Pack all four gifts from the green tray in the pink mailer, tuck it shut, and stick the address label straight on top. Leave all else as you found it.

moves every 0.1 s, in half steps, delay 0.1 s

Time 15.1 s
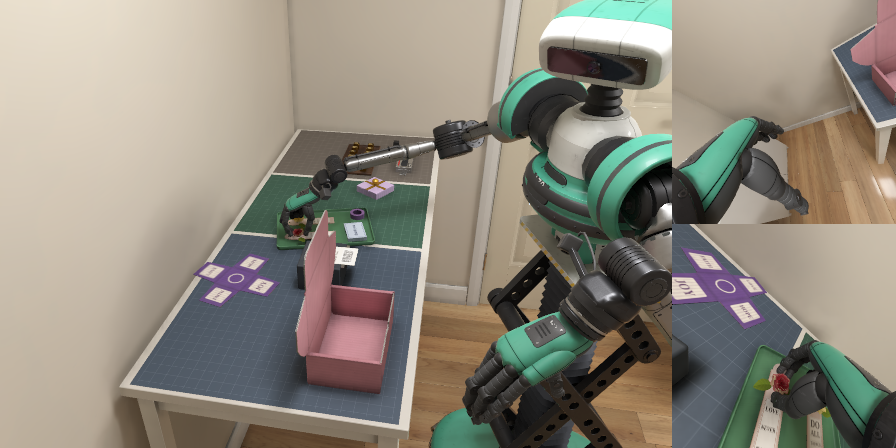C531 R468713600500600500400500508026t515527624i524569625m506568625r490540561l479540555e574651615 L555642380500600499599500515096t515512623i521394624m504394625r487393622l472396602e635655395

R517426480500492500500
R536432462500484500500r500501497l500501498
R558446441500478500500e532466541
R572456427500472500500e535462541
R580466418499468498500r500501499l500501498
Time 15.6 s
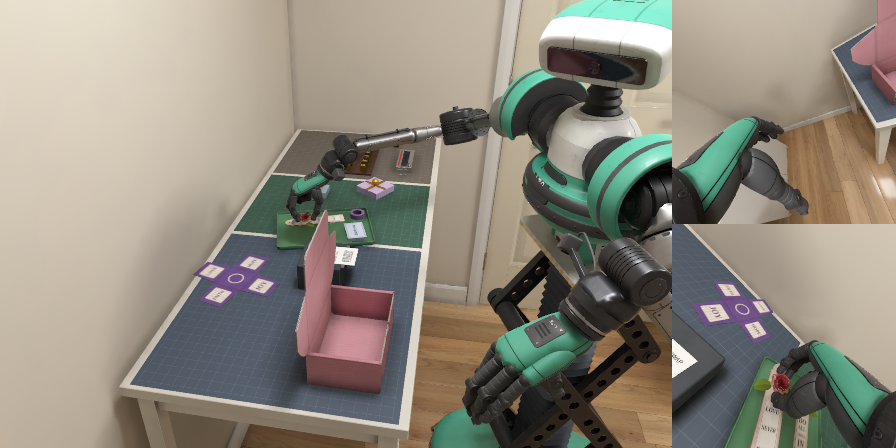C531 R479698589499600501400499493026t515527624i524569625m506568625r490541557l478541552e581643624 L555642380500600499599500515096t515512623i521394624m504394625r487393622l472396602e635655395

R580466415499468498500
R582466414499468498500
R582468414500468500500r499501499
R576474410500466500500
R570480406499466498500
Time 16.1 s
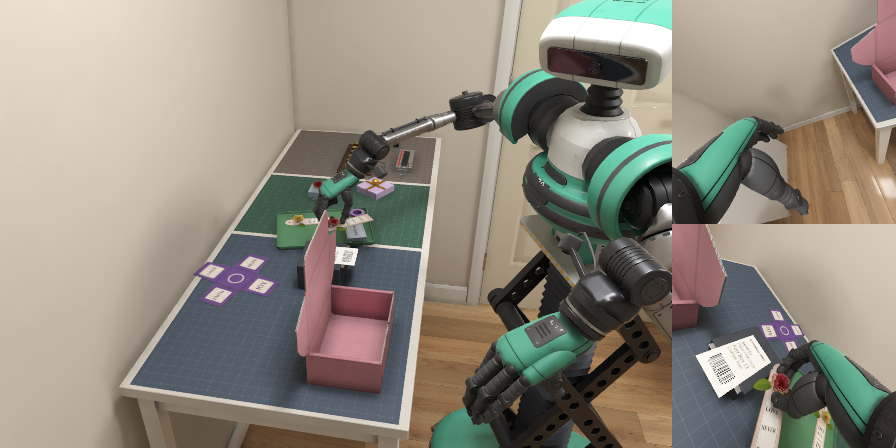C531 R499689567499600501406499466026t515527624i524569625m506568625r490542556l478542551e587636630 L555642380500600499599500515096t515512623i521394624m504394625r487393622l472396602e635655395

R563488398499468498500
R554494393499468498500
R550498388499468498500
R547500388500468500500
R548500389500470500500
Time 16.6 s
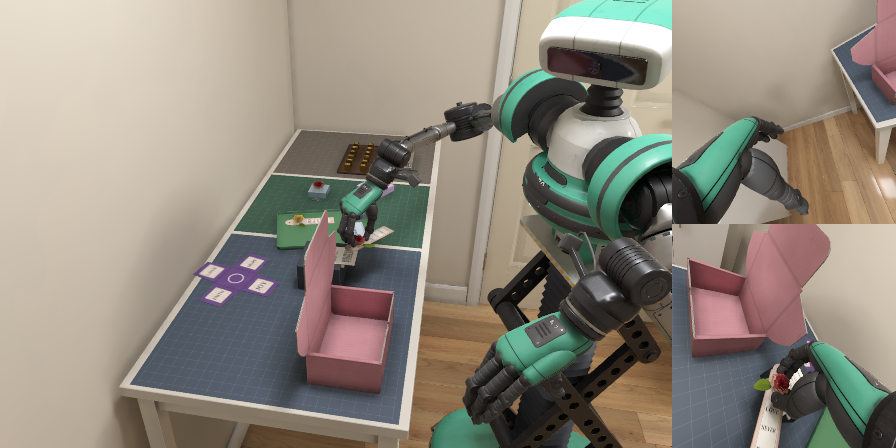C531 R513688539500600500420500440026t515527624i524569625m506568625r490542556l478542551e581646623 L555642380500600499599500515096t515512623i521394624m504394625r487393622l472396602e635655395

R543500389500470500500
R526500390500468500500
R503500388500468500500
R480500389500468500500
R462502389500470500500
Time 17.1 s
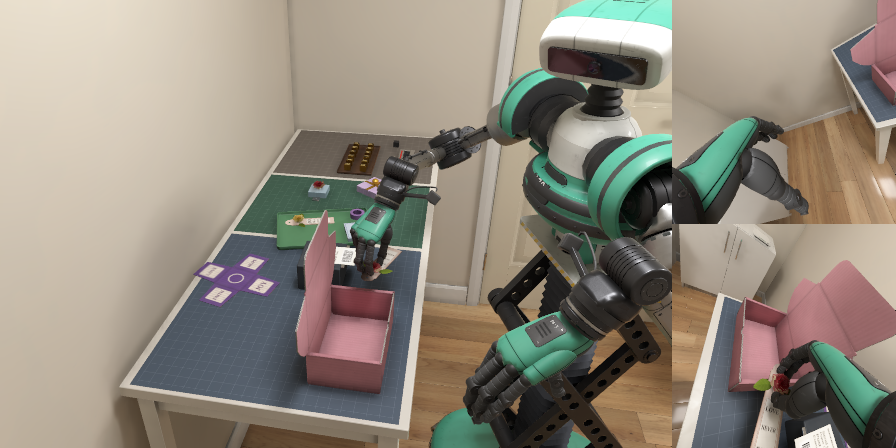C531 R517688511500600501439501420026t515527624i524569625m506568625r490542556l478542551e568658604 L555642380500600499599500515096t515512623i521394624m504394625r487393622l472396602e635655395

R453502388498470501500
R453500388498470501500
R455500389498470501500
R454500395498470501500
R461502413498476501500
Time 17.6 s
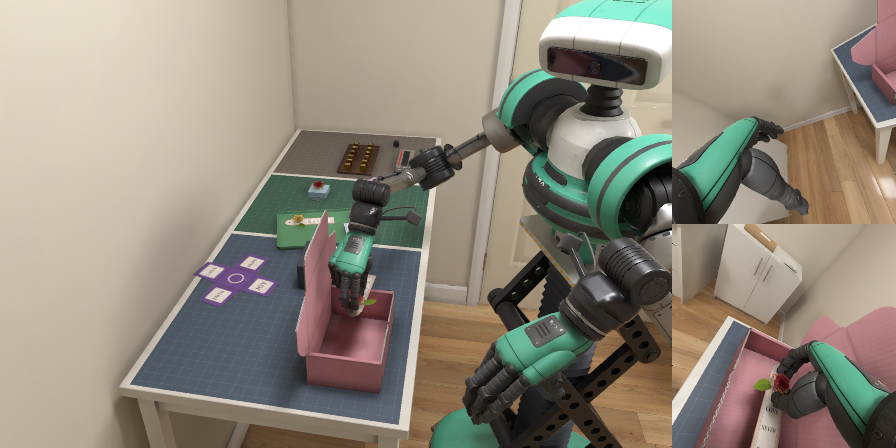C531 R505689483500600501464501407026t515527624i524569625m506568625r490542556l478542551e554656576 L555642380500600499599500515096t515512623i521394624m504394625r487393622l472396602e635655395

R472502435498482501500
R485502466498490501500
hold
hold
hold
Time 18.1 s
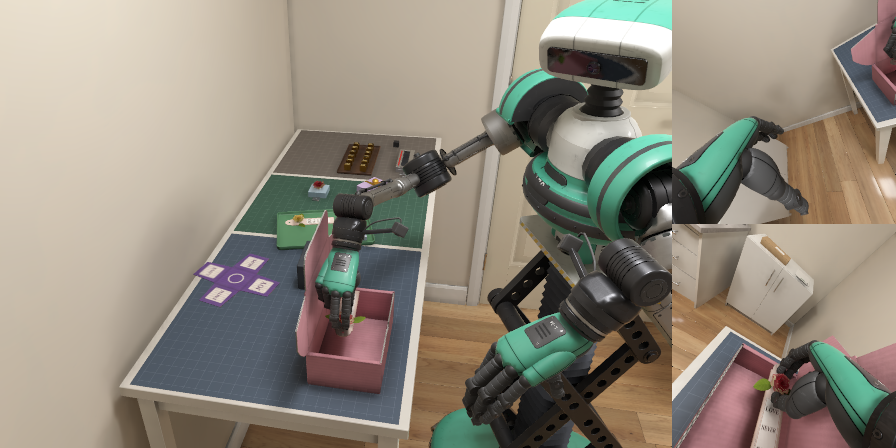C531 R501689474500600500472500404026t515527624i524569625m506568625r490542556l478542551e551654566 L555642380500600499599500515096t515512623i521394624m504394625r487393622l472396602e635655395

hold
hold
R501514507500502500500
R502532512
R503558513500502500500
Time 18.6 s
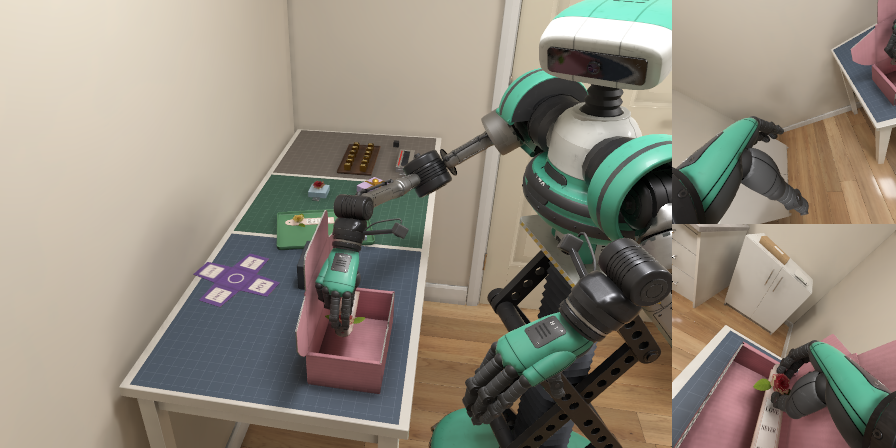C531 R501692475500600500471500404026t515527624i524569625m506568625r490542556l478542551e552655568 L555642380500600499599500515096t515512623i521394624m504394625r487393622l472396602e635655395

R502576509500502500500
R502588506
R501584502
R500570500
R500554500
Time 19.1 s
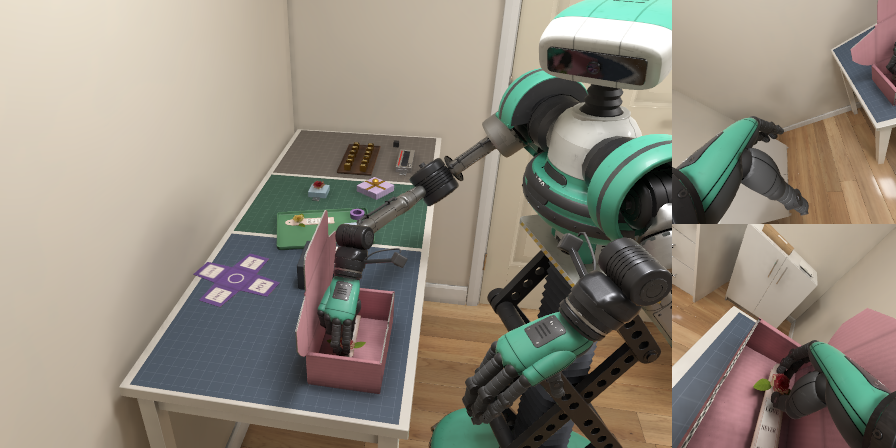C531 R501712477500600500470500404026t515527624i524569625m506568625r490542556l478542551e556661567 L555642380500600499599500515096t515512623i521394624m504394625r487393622l472396602e635655395

R500536500
R502524499t500507499i500497500m500496499
R500512500t500502500i500499500m500499500
Rt500499500i500501500m500501500
Rt500499500m500501500
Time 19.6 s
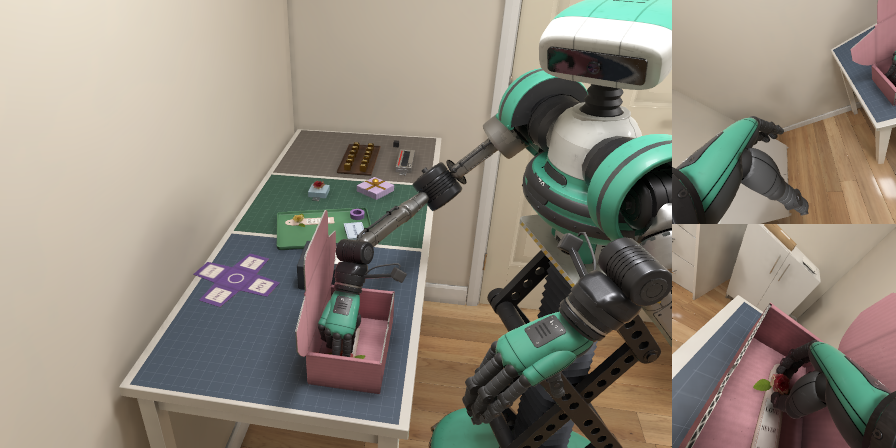C531 R501718477500600500471500404028t515526625i524569626m506569626r490542556l478542551e558663566 L555642380500600499599500515096t515512623i521394624m504394625r487393622l472396602e635655395

Rt500498500i500502500m500502500
Rt500498500i500503500m500503500
Rt500494500i500505500m500505500r500499501l500499501
Ri500503500r501497503
Rm500502500r500498506l501498505
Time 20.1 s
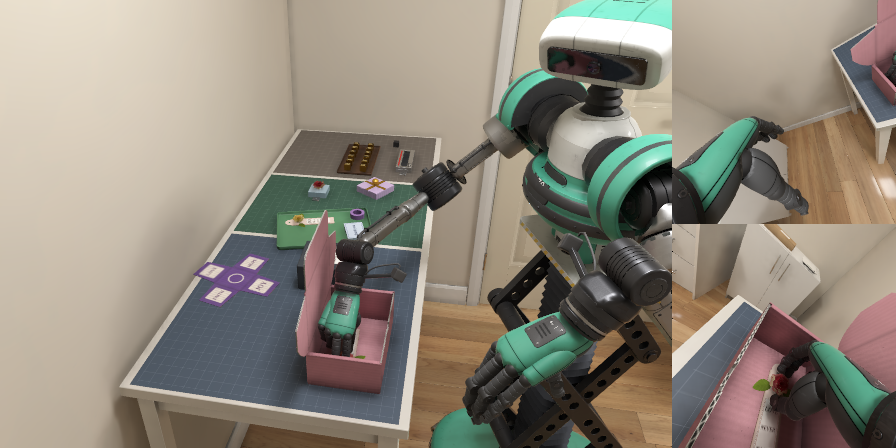C531 R501718477500600500470500404038t515521625i524574626m506574626r490541557l478541551e558663566 L555642380500600499599500515096t515512623i521394624m504394625r487393622l472396602e635655395

Rl501499504
Rr500500503l501499506
Rr500500502
Rr500500502l500499504
Rr500500502l500500502
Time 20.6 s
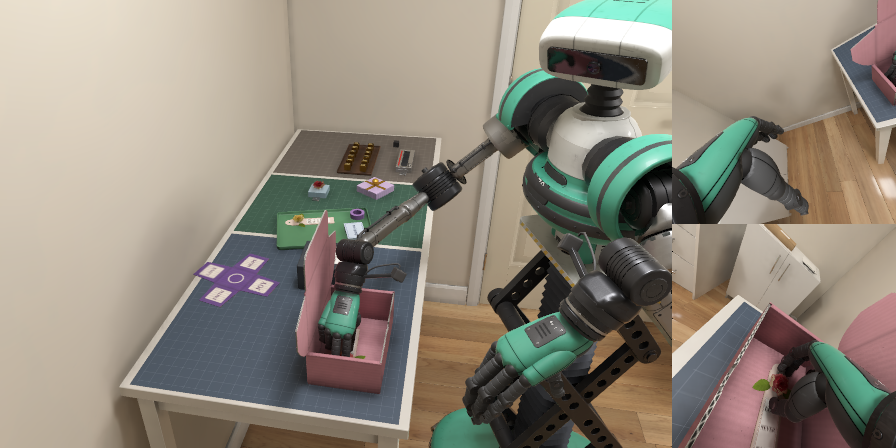C531 R501718477500600500470500404040t515519625i524574626m506574626r490540564l478539559e558663566 L555642380500600499599500515096t515512623i521394624m504394625r487393622l472396602e635655395

Rr500500502
Rr500500502
hold
R500496500
R500486500
R500470500
R500446500
R501424502
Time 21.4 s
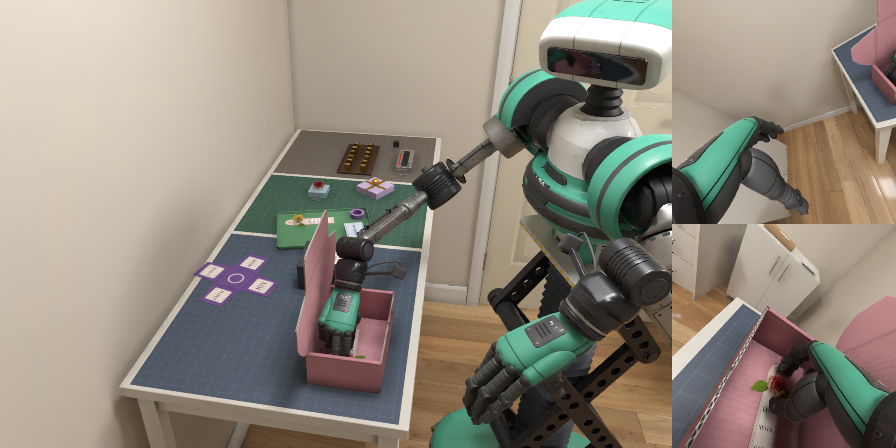C531 R501714477500600500470500404040t515519625i524574626m506574626r490540566l478539560e557661567 L555642380500600499599500515096t515512623i521394624m504394625r487393622l472396602e635655395

R504408507500502500500e480474522
R508404519499504498500t500498500i500502500m500502500
R520424546499510498500t500496500i500504500m500504500
R532450572500518500500
R541474596502524499500
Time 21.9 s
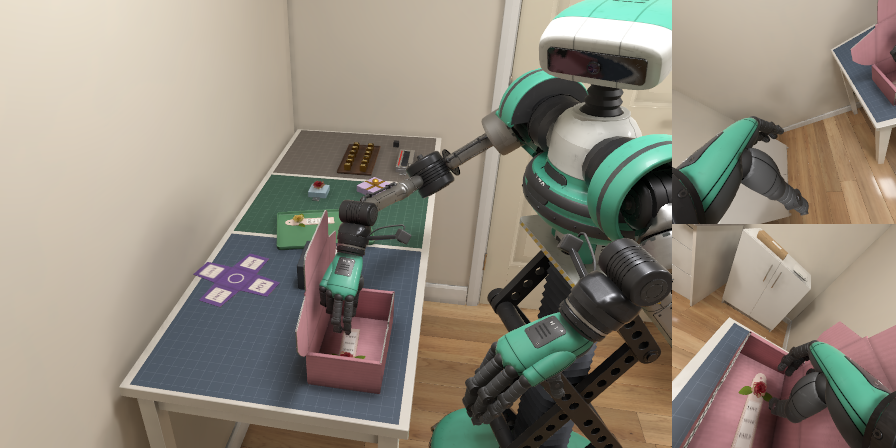C531 R504693483500600500465499406045t515517625i524577626m506577626r490540566l478539560e555658579 L555642380500600499599500515096t515512623i521394624m504394625r487393622l472396602e635655395

R547484607500526497500
R548490611500526497500
R550490610500526500500
R547488609500526500500
R542488610500526497500
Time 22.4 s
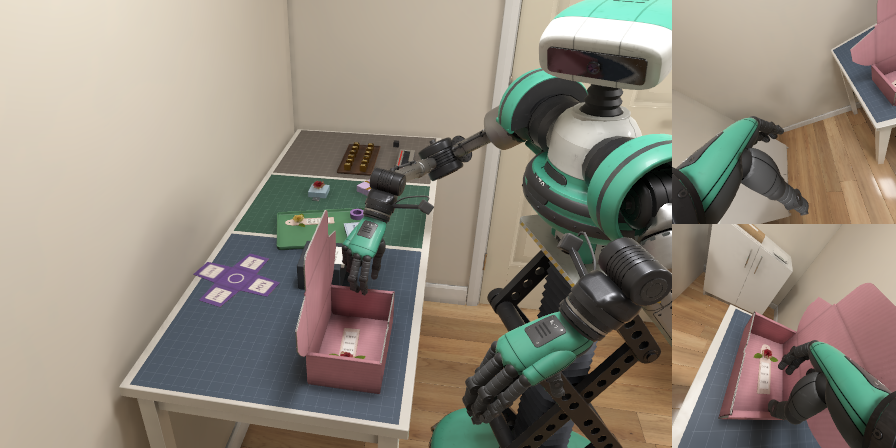C531 R516689509499600499445499417048t515516625i524578626m506578626r490540566l478539560e569657606 L555642380500600499599500515096t515512623i521394624m504394625r487393622l472396602e635655395

R521488610500526497500
R500486609502526499500e551438583
R473482608502526499500
R455478605502526499500
R445476606502526499500
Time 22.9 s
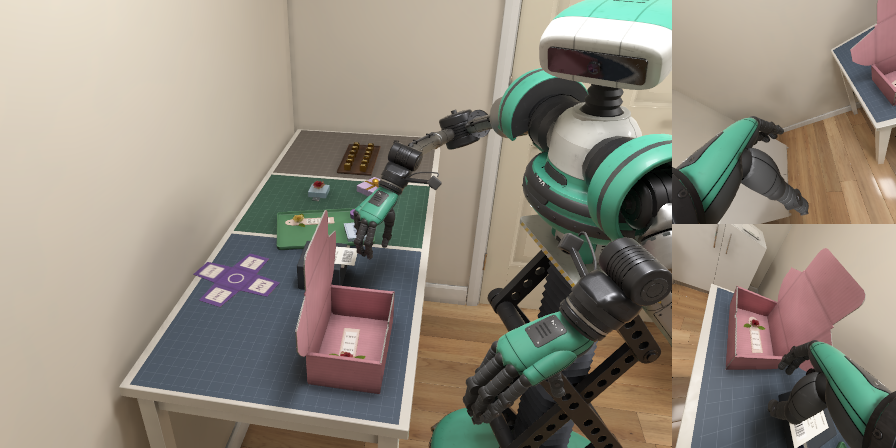C531 R517684537500600500427499432048t515516625i524578626m506578626r490540566l478539560e582643625 L555642380500600499599500515096t515512623i521394624m504394625r487393622l472396602e635655395

R445476606502526499500
R445476606500526500500
R445478603500526500500
R445478603500526500500
R445478606500526500500
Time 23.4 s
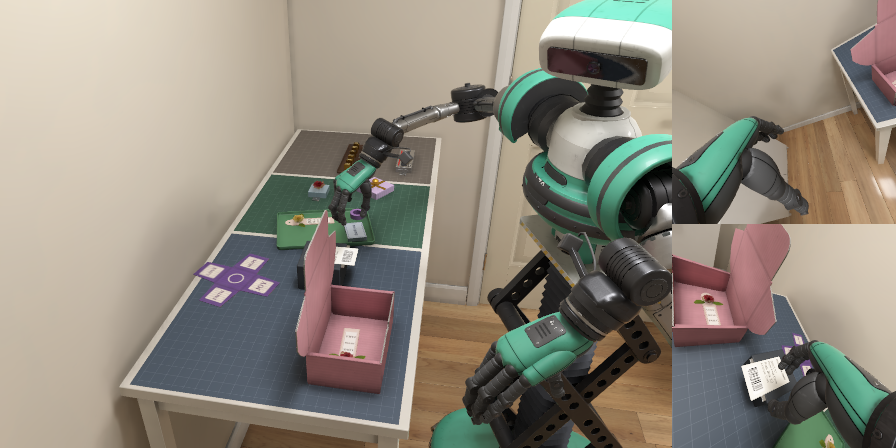C531 R504678563500600500413500451048t515516625i524578626m506578626r490540566l478539560e588629632 L555642380500600499599500515096t515512623i521394624m504394625r487393622l472396602e635655395

R445480606500526500500
R445486603500526500500
R444506596500528500500
R445528590502528499500
R444550586502526499500
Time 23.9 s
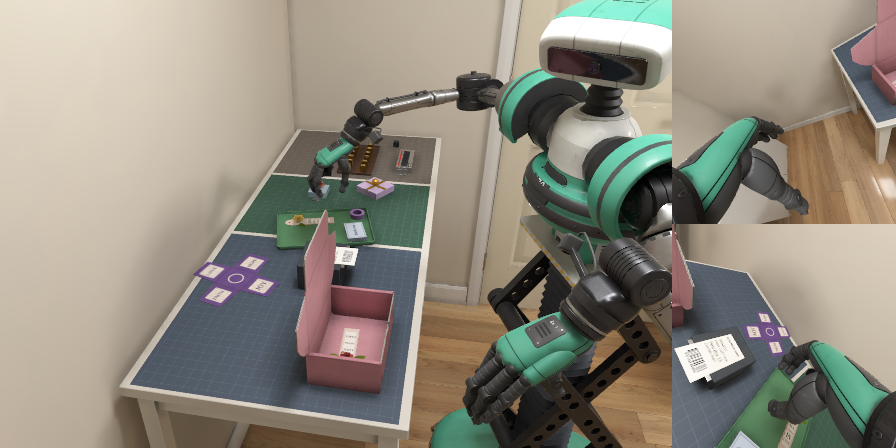C531 R490676589500600499404500472048t515516625i524578626m506578626r490540566l478539560e588627633 L555642380500600499599500515096t515512623i521394624m504394625r487393622l472396602e635655395

R441560583501526502500
R443568581501526502500
R443568581501528502500
R443568579501528502500
R445566575503526500500
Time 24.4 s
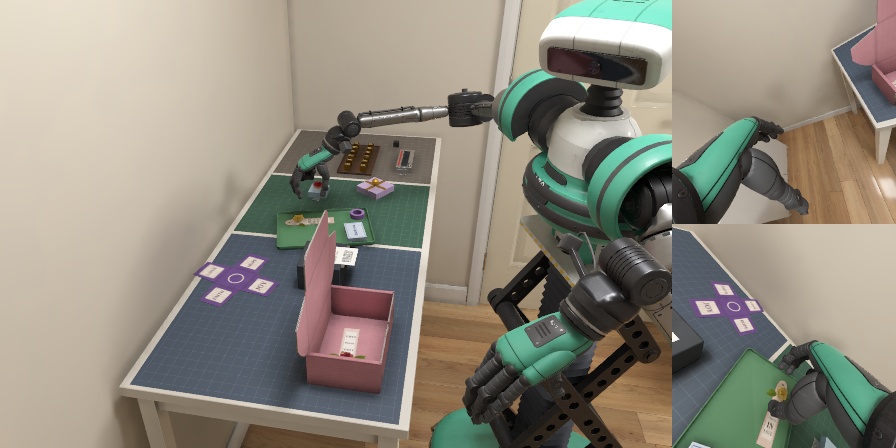C531 R475692611500600499400500496048t515516625i524578626m506578626r490540566l478539560e581639626 L555642380500600499599500515096t515512623i521394624m504394625r487393622l472396602e635655395

R453556562503520500500
R466542547503516500500
R481524524
hold
hold
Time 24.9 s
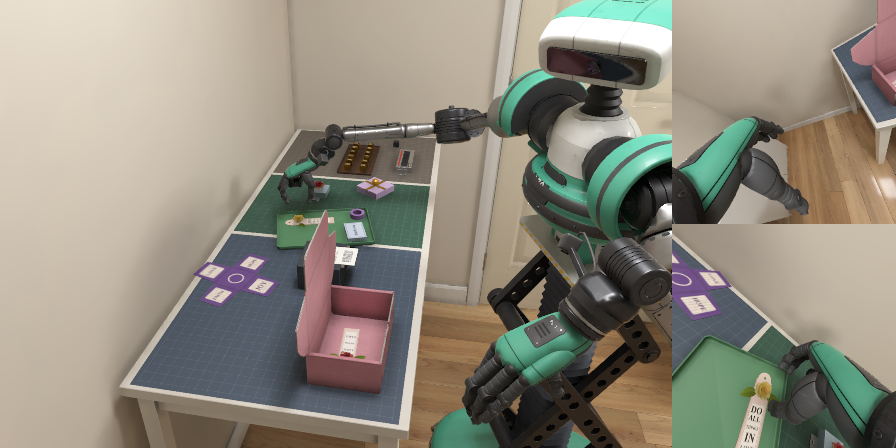C531 R466702623500600500400500509048t515516625i524578626m506578626r490540566l478539560e574644619 L555642380500600499599500515096t515512623i521394624m504394625r487393622l472396602e635655395

R502500499500500500500
hold
hold
R499530498
R499560498
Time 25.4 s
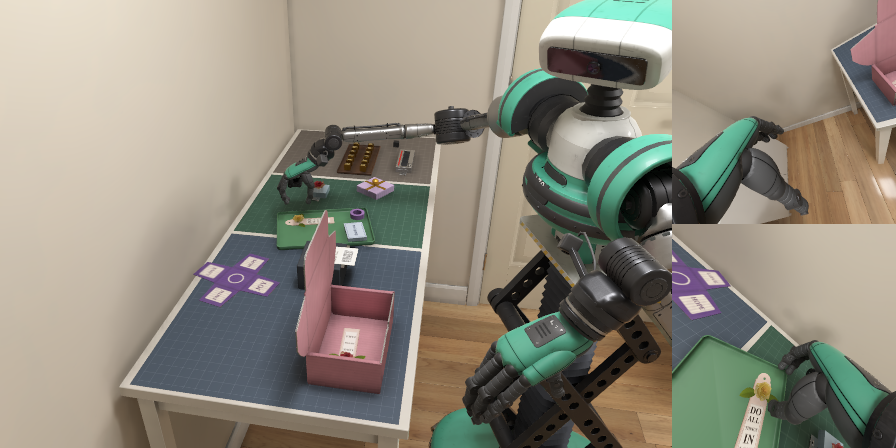C531 R466704623500600500400500509048t515516625i524578626m506578626r490540566l478539560e574645619 L555642380500600499599500515096t515512623i521394624m504394625r487393622l472396602e635655395

R502570499
R500554500
R500542500
R502530499
R502516499
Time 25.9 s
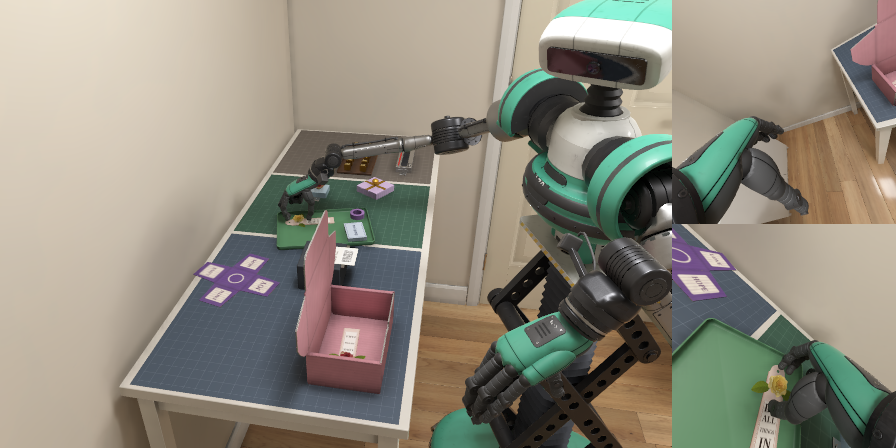C531 R466717623500600500400500509048t515516625i524578626m506578626r490540566l478539560e572650614 L555642380500600499599500515096t515512623i521394624m504394625r487393622l472396602e635655395

R500506500
R500506500500498500500
hold
hold
R501502502t501500500
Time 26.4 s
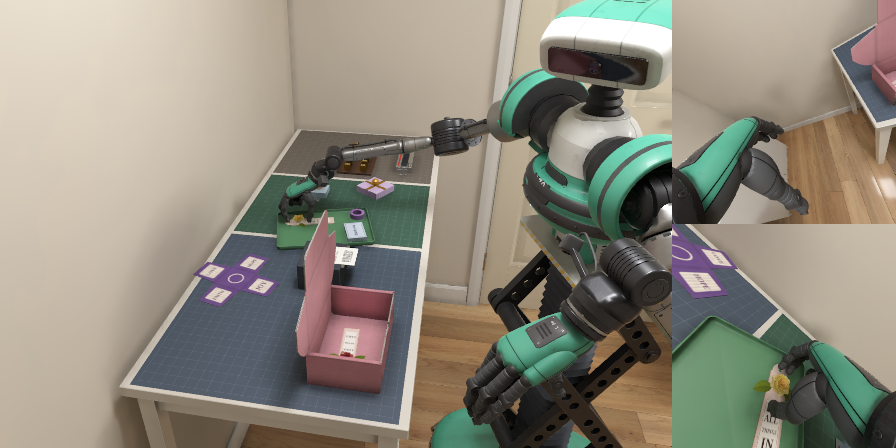C531 R466717623500600500400500508048t515515625i524578626m506578626r490540566l478539560e572650614 L555642380500600499599500515096t515512623i521394624m504394625r487393622l472396602e635655395

R501500502t500504500i500496500m500497500
Rt500506500i500494500m500494500
Ri500494500
Rt500505500i500494500m500494500
Rt500505500i500494500m500494500
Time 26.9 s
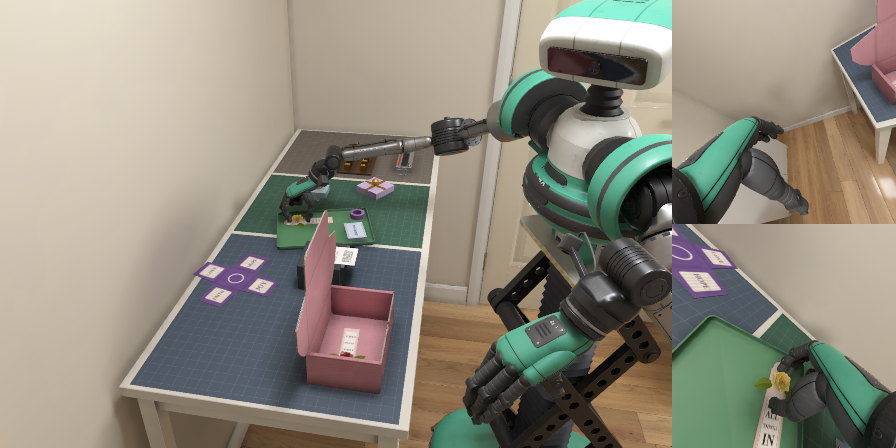C531 R466717623500600500400500508036t515521625i524572626m506572626r490540566l478539560e572650614 L555642380500600499599500515096t515512623i521394624m504394625r487393622l472396602e635655395

R500500500t500505500i500499500m500494500
Rt500506500m500494500
R500500500t500506499m500499499
Rt500502499i500497499m500498499
Rt500506498i499494499m500496498r500501499l500500499
R500498500t500508498i499493499m500493498r500500497l501500497
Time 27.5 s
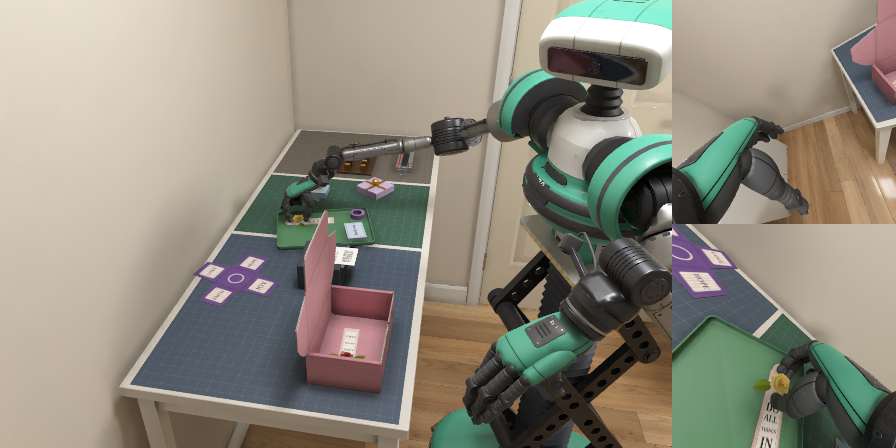C531 R466717623500600500400500508028t515525624i524569625m506568626r490540566l478539560e572650614 L555642380500600499599500515096t515512623i521394624m504394625r487393622l472396602e635655395

R500488500
R500474500t501509498i500496499r500500497
R502450499i500497499m500496499r500500497l501500498e508476522
R504430492500498500500l501500498
R517426473500490500500r500500497l500500498
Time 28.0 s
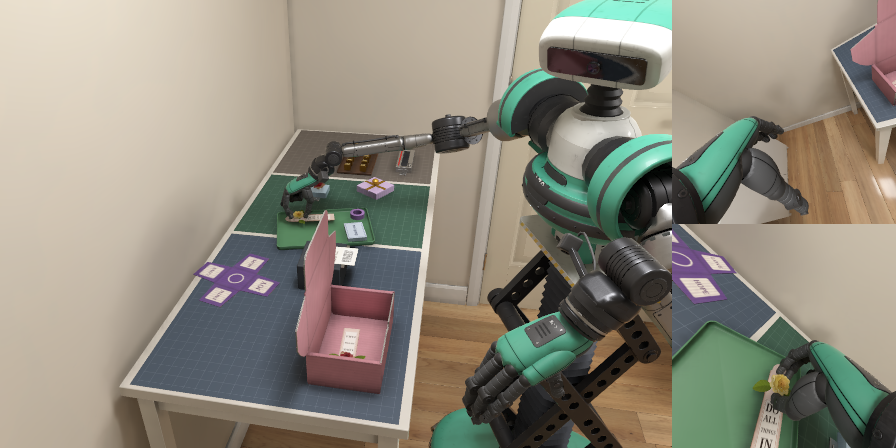C531 R466711623500600500400500509026t515526624i524567625m506567625r490540561l479539556e574646618 L555642380500600499599500515096t515512623i521394624m504394625r487393622l472396602e635655395

R533438449500480500500l500500498
R549454425500470500500m500495498r500501497l500500498
R560466406500464500500
R566474395500460500500t500508498r500501498l500501498
R567476392500460500500
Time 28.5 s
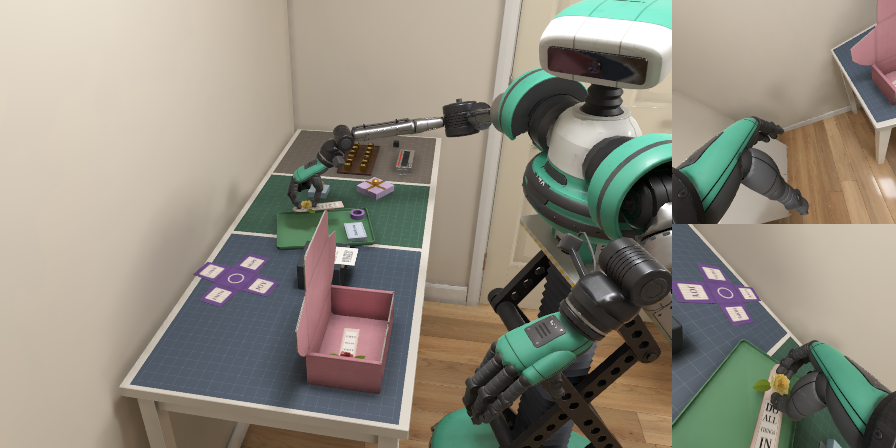C531 R477698606499600501401500487026t515526624i524568625m506566625r490541558l479540553e584639628 L555642380500600499599500515096t515512623i521394624m504394625r487393622l472396602e635655395

R568478391499460498500
R568478394499460498500r499501499l500501499
R568478394499458498500
R568476394499458498500
R568478394499460498500r500502499
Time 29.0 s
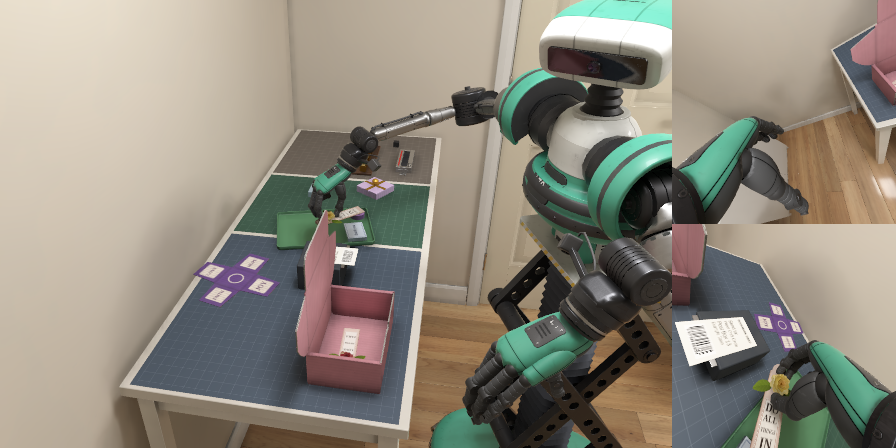C531 R494692579500600501412500453026t515526624i524567625m506566625r490542556l478541551e588633631 L555642380500600499599500515096t515512623i521394624m504394625r487393622l472396602e635655395

R564478392498460501500
R558476389498460501500
R553472388499460498500
R547470385499460498500
R542472385500460500500
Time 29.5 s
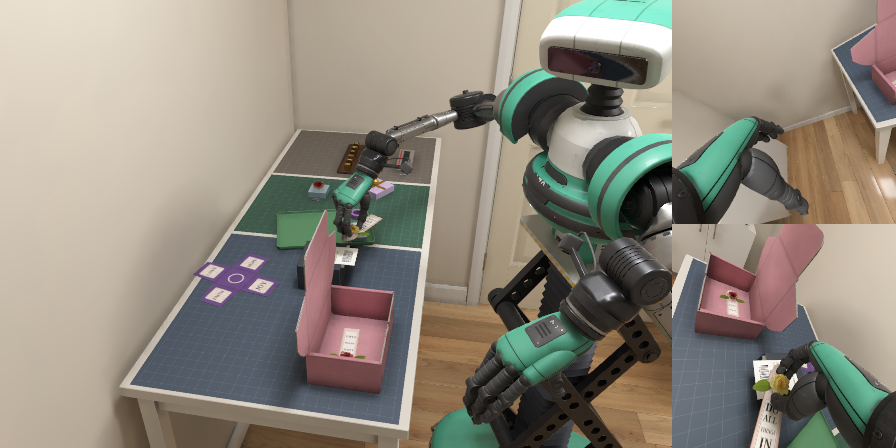C531 R509686551500600500433500425026t515526624i524567625m506566625r490543556l478541551e583640627 L555642380500600499599500515096t515512623i521394624m504394625r487393622l472396602e635655395

R532480382500462500500
R521490381500462500500
R507502377499462498500
R496510376500460500500
R492516374500460500500
